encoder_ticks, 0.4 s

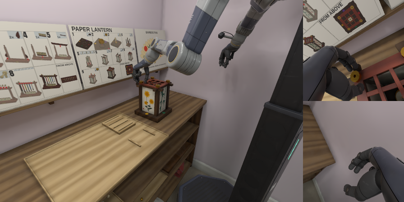R joints -97 76 139 132 -24 -33 -30, 303 -199 328, 0 0 -100, 83 -56 0, 34, tips 15 23 125, 24 71 126, 6 71 125, -10 40 67, -21 39 60. L joints 56 24 -74 83 -6 -66 52, 521 268 229, -1 0 -100, -87 -50 1, 36, tips 17 -21 124, 23 -72 125, 6 -73 124, -9 -40 62, -21 -39 55. Torso joints 835. Base. Camera -256 693 498, 76 -49 -41, -53 -85 3
947,2909,3632,3546,1775,1673,1703,34,15,23,125,24,71,126,6,71,125,-10,40,67,-21,39,60,2683,2318,1212,2993,1985,1300,2645,36,17,-21,124,23,-72,125,6,-73,124,-9,-40,62,-21,-39,55,835,0,0,2048

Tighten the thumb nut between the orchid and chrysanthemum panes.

946,2910,3632,3546,1775,1673,1704,34,15,23,125,24,71,126,6,71,125,-10,41,66,-21,39,60,2640,2316,1239,2984,1944,1256,2727,35,16,-22,125,23,-72,126,7,-71,125,-9,-40,64,-22,-40,57,835,0,0,2048
